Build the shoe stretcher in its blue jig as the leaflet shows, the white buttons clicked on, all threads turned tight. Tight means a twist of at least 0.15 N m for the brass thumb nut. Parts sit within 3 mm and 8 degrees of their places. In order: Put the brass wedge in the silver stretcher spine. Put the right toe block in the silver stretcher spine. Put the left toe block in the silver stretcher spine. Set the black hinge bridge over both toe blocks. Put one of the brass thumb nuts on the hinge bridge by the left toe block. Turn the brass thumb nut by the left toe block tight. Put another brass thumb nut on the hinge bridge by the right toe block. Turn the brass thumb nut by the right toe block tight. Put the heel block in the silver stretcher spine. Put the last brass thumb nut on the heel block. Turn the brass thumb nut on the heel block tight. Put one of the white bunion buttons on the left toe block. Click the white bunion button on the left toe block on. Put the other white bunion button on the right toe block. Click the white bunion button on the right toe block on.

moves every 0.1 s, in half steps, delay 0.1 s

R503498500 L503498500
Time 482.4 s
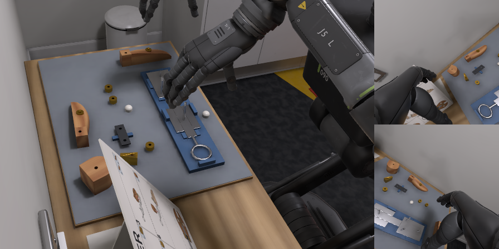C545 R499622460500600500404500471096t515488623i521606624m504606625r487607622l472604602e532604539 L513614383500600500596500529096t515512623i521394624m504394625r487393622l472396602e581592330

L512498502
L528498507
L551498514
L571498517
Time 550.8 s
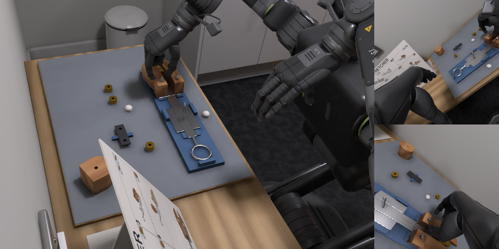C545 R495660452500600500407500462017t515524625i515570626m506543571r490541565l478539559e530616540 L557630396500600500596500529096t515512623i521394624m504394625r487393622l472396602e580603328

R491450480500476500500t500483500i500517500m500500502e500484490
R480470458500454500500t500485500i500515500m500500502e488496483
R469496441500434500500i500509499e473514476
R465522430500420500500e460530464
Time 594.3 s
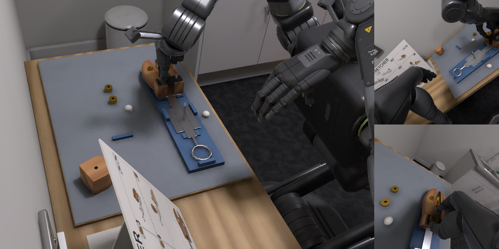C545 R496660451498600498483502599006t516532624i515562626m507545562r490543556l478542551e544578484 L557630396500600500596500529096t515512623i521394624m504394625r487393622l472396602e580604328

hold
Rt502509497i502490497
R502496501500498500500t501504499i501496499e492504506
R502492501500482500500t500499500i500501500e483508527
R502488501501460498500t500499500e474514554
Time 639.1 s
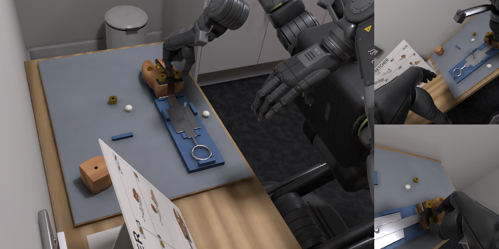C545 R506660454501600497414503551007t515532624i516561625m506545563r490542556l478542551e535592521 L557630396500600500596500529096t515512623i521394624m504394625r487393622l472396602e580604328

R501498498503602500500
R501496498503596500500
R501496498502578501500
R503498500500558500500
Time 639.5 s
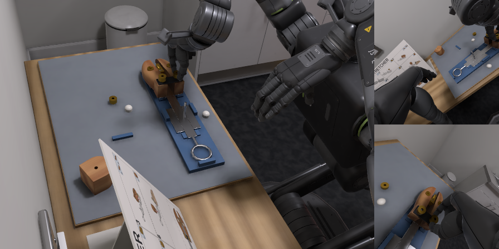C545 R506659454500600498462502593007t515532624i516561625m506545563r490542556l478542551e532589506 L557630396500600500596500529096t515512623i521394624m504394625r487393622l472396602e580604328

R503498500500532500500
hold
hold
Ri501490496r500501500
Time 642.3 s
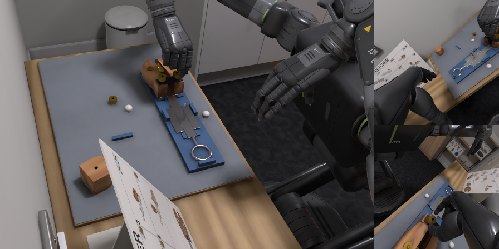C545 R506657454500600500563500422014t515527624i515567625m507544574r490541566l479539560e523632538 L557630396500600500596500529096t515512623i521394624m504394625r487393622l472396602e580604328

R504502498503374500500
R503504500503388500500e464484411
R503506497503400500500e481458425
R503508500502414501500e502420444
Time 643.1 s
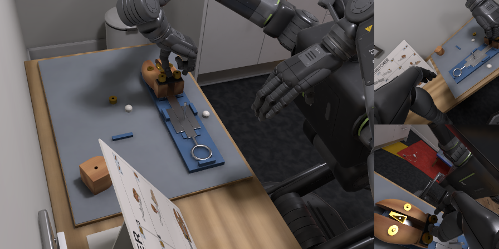C545 R506659454500600500595500530014t515527624i515567625m507544574r490541566l479539560e516616511 L557630396500600500596500529096t515512623i521394624m504394625r487393622l472396602e580603328

R500498500500498500500
hold
hold
hold
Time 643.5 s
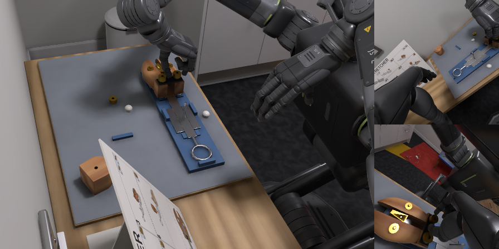C545 R506659454501600500595499532014t515527624i515567625m507544574r490541566l479539560e516615510 L557630396500600500596500529096t515512623i521394624m504394625r487393622l472396602e580604328

hold
Rt500504500i500495500
hold
R503498500t499504500i500495500
Rt499504500i500494500
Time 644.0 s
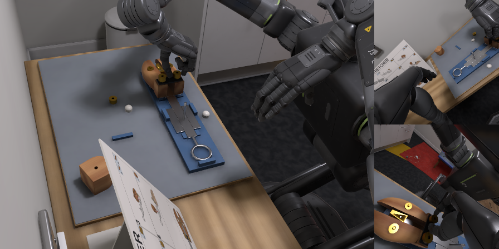C545 R506659454501600500595500532009t516530624i515564626m507544574r490541566l479539560e516615510 L557630396500600500596500529096t515512623i521394624m504394625r487393622l472396602e580604328

R503498500500512500500i500499500
R503498500500530500500t501503499i501495498
R502500501500556500500t501507498i502491497m500500498r500500498l500501498
R502498501499578502500t501511496i502488496m500500497r500500497l501500497
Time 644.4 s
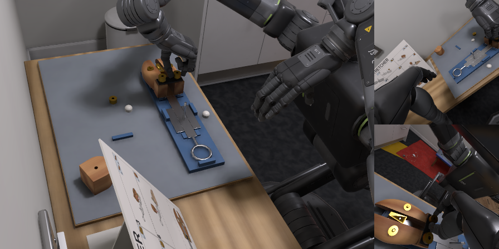C545 R506659454501600500597499524007t515531625i515562626m507544574r490541566l479539560e516615512 L557630396500600500596500529096t515512623i521394624m504394625r487393622l472396602e580604328

R502498501499596502500m500500497l501501497
R502498501500604500500t502511497m500500497r500500497l501501498
R502498501500608500500m500500497r500500497l500500498
R502498501500608500500m500500497l500500498
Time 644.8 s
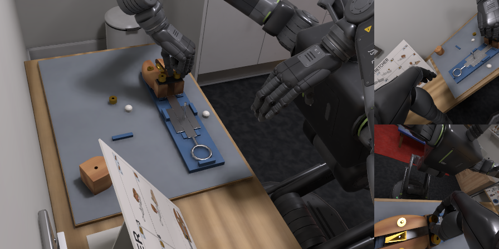C545 R506660454500600500595500468006t514531624i516561625m507544570r490541562l479540556e520617523 L557630396500600500596500529096t515512623i521394624m504394625r487393622l472396602e580604328

R502496501500608500500m500500497r500500497l500500498
R502498501500608500500
R502498501500608500500t503511497m500500497r500501497l500501498
R502498501499608502500
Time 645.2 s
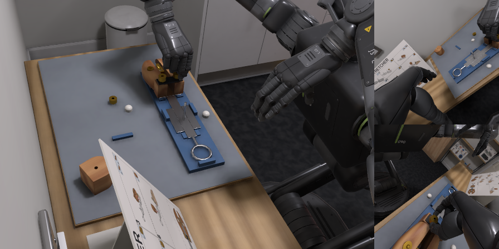C545 R506660454501600501551501414006t514532624i516561625m507544567r490541559l479540554e528619539 L557630396500600500596500529096t515512623i521394624m504394625r487393622l472396602e580604328

R503496500499608502500m500500497l500501498
R504496501499610502500m500501498r499501499
R504498501500610500500
R503498500500608500500
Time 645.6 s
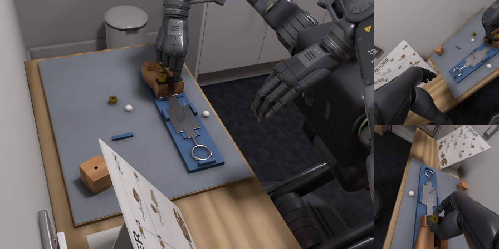C545 R506660454501600500484501401006t515532624i516561625m507544563r490542557l478541551e537618549 L557630396500600500596500529096t515512623i521394624m504394625r487393622l472396602e580604328

R503496500502608501500
R504496498502608501500
R504496498502608501500
R503496497502608501500
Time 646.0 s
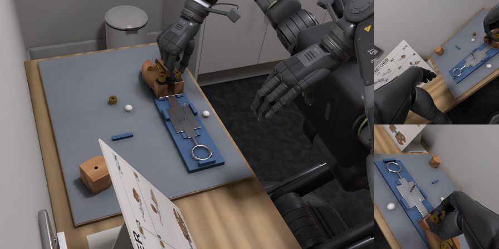C545 R506660454502600500424501435006t514532624i516562625m507545563r490542556l478541551e541610548 L557630396500600500596500529096t515512623i521394624m504394625r487393622l472396602e580604328

R501496498502610501500
R501496498502610501500t504510497r500501499
R501496498502610501500
R503496497502608501500
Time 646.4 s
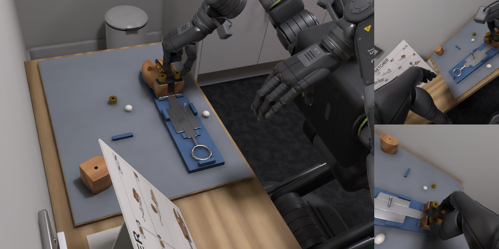C545 R506660454502600498400502500006t514532624i516561625m507545563r490542556l478541551e538597533 L557630396500600500596500529096t515512623i521394624m504394625r487393622l472396602e580604328

R503496497502608501500
R503496500503610500500
R503496500503606500500
R501496498503602500500
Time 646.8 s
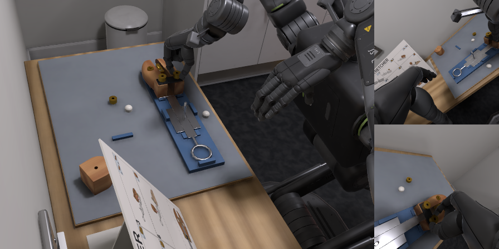C545 R506660454500600497424502565007t515532624i516562625m507545563r490543556l478541551e535588514 L557630396500600500596500529096t515512623i521394624m504394625r487393622l472396602e580604328

R501496498502586501500
R501496498502568501500
R503496500500542500500
R503496500501522498500
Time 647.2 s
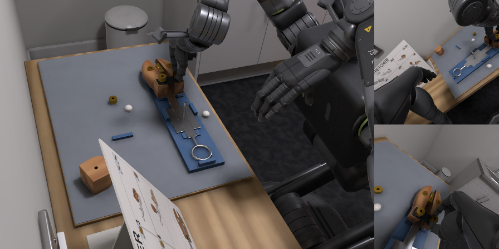C545 R506660454498600498471501596006t515532624i516562625m507545563r490543556l478541551e533587502 L557630396500600500596500529096t515512623i521394624m504394625r487393622l472396602e580604328

hold
R500496500
hold
Rt503507498i501492498
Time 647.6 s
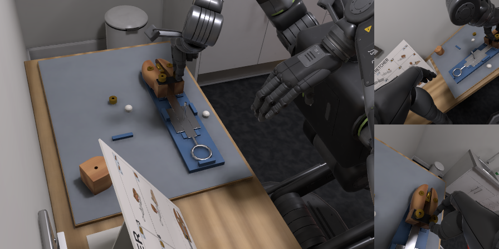C545 R506660454499600499481501598007t515532624i516562625m507545563r490543556l478541551e533587500 L557630396500600500596500529096t515512623i521394624m504394625r487393622l472396602e580604328

Rt501502500i500498500
R501496498500496500500t500499500i500501500
R500492500500480500500t500499500i500501500
R502488501500460500500t500498500i500501500
R502484501500434500500t500497500i500501500e515494538
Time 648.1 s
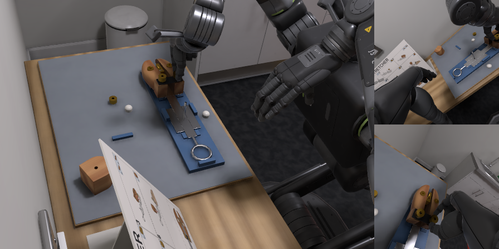C545 R506659454499600499473501596009t515531624i516564626m507545563r490543556l478541551e533587501 L557630396500600500596500529096t515512623i521394624m504394625r487393622l472396602e580604328

R503484500500412500500i500502499e518498556
R502488501503392500500e508518582
R502494501503382500500m500499504r500500503l500500502e493550606
R502498501502376501500t500499500m500499506r500499504l500499503
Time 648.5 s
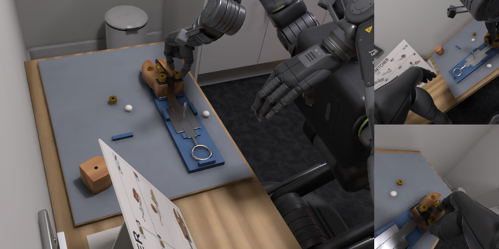C545 R506657454500600500424500565013t515528624i516566625m507545563r490543556l478541551e535588511 L557630396500600500596500529096t515512623i521394624m504394625r487393622l472396602e580604328

R502500501500374500500m499500506r500498507l501498506e491594627
R502498501500372500500m499500502
R502498504500374500500m500500502r500501503l500500503
R502498501499378502500i499500500m500500502r500500502l500500502
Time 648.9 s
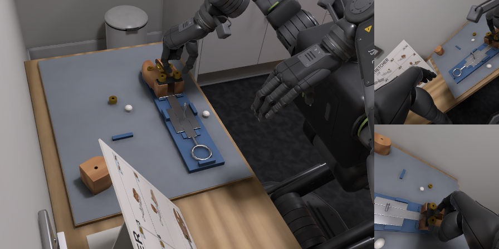C545 R506657454501600500401501488013t515527624i516566625m506544569r490541563l479539557e533603533 L557630396500600500596500529096t515512623i521394624m504394625r487393622l472396602e580604328

R502498501499382502500r500500502e526578576
R501498498498384499500m500500502
R501498498498388499500m500500502r500499501l501500501
R501498498498386499500m500500502r500499501e475570505
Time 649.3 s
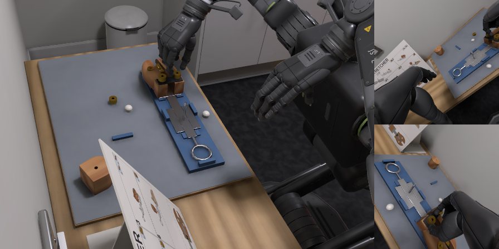C545 R506657454500600501437501422013t515527624i515567625m506544571r490541565l478539559e537618548 L557630396500600500596500529096t515512623i521394624m504394625r487393622l472396602e580604328

R500498500498384499500m500500502e456570487
R502500501498378499500m500500502
R501500498498374499500
R503496497500372500500
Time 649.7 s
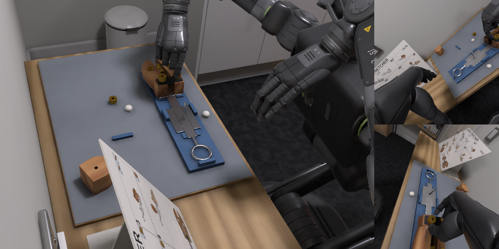C545 R505657455500600500507500400013t515527624i515567625m506544574r490540566l479539559e531630547 L556630396500600500596500529096t515512623i521394624m504394625r487393622l472396602e580604328

R504496495500372500500
R505500497500372500500e438496405
R504502498501372498500
R503504500503378500500e455488403
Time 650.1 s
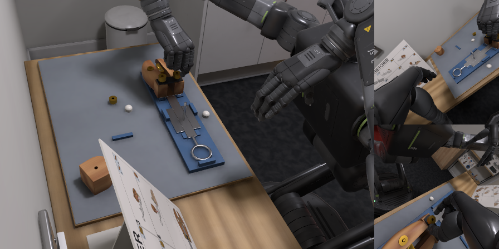C545 R506657454500600499579500438013t515527624i515567625m506544574r490540566l479539559e520633533 L557630396500600500596500529096t515512623i521394624m504394625r487393622l472396602e580604328

R503504497503392500500e464488411
R503506497502404501500e485452430
R503508500502420501500e500424446
R502506501502434501500e513410459 Le501500498
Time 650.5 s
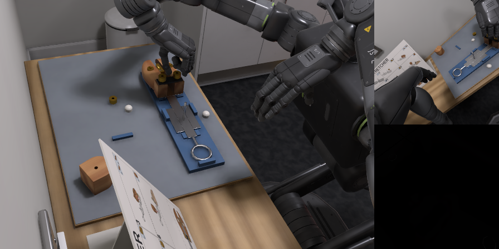C545 R506659454501600499600499502013t515527624i515567625m506544574r490540566l479539559e513629517 L557630396500600500596500529096t515512623i521394624m504394625r487393622l472396602e580604328

R503504503502458501500
Re506472484
hold
hold
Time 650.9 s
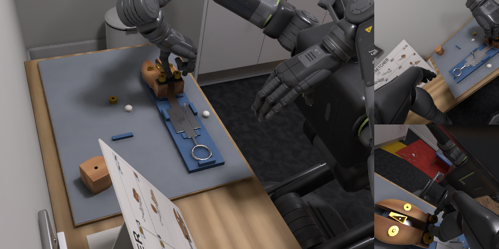C545 R506659454500600500596500526013t515527624i515567625m506544574r490540566l479539559e515618511 L557630396500600500596500529096t515512623i521394624m504394625r487393622l472396602e580604328

hold
Rt500504500i500496500
hold
Rt500504500i501496500
Rt500503500i501496500
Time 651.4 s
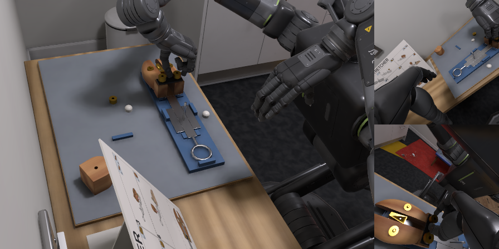C545 R506659454500600500596500526009t515530624i515564625m506544574r490540566l479539559e515617511 L557630396500600500596500529096t515512623i521394624m504394625r487393622l472396602e580604328

R502498501500508500500t500503500i500501500
R502498501500524500500t500502499i500497499
R502500501500548500500t501506498i501493498m500500498r500500498l500500498
R502500501500574500500t501510497i501488497m500500497r500500497
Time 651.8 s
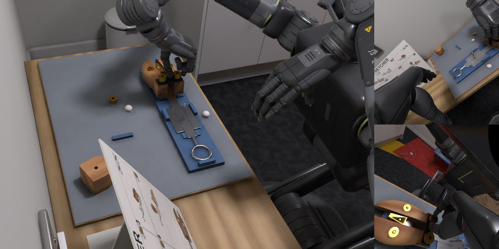C545 R506659454500600500598500521007t515532624i515564625m506544574r490540566l479539559e516617512 L557630396500600500596500529096t515512623i521394624m504394625r487393622l472396602e580604328

R502498501500594500500m500500497r500500497l500500497
R502498501500604500500m500500497r500500497
R502498501500606500500m500500497r500500497l501501498
R502498501500608500500t502510497m500500497r500500497l501501498
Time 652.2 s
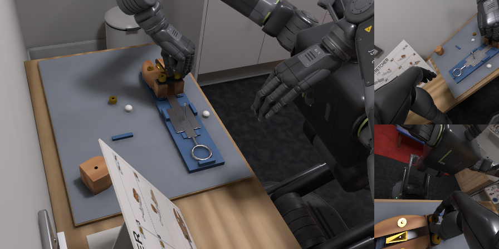C545 R506660454500600501594500467006t514532624i515562625m507544571r490540562l479539556e519619524 L557630396500600500596500529096t515512623i521394624m504394625r487393622l472396602e580604328

R502498501499608502500m500500497r500500497l500501498
R502498501499610502500
R502498501499608502500m500500497r500501497l500500498
R502498501499608502500
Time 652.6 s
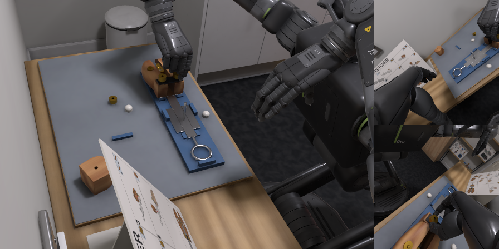C545 R506660454500600501550501414006t515532624i515562625m507544567r490540559l479541554e528621539 L557630396500600500596500529096t515512623i521394624m504394625r487393622l472396602e580604328

R502498501500606500500m500500497l500501498
R503498500500608500500
R501498498500608500500m500501498r500501499l500501499
R503498500500608503500
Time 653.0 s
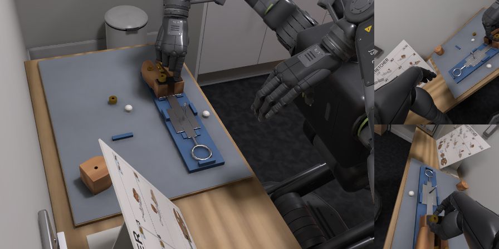C545 R506660454502600501483501401006t515532624i515562625m507544564r490541557l478542552e537620549 L557630396500600500596500529096t515512623i521394624m504394625r487393622l472396602e580604328

R503496500500608503500
R501496498502610501500r499502499
R501498498500610500500
R501498498500610500500
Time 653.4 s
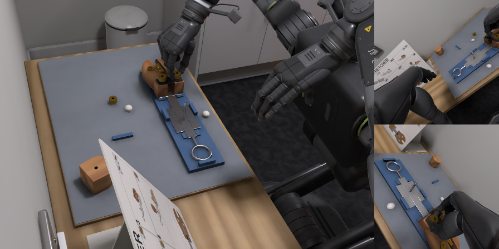C545 R506660454501600500424501435006t515532624i515562625m507545563r490542556l478542551e540613548 L557630396500600500596500529096t515512623i521394624m504394625r487393622l472396602e580604328

R501498498499610502500
R501496498500608500500
R501496498500608500500
R501498498500608500500
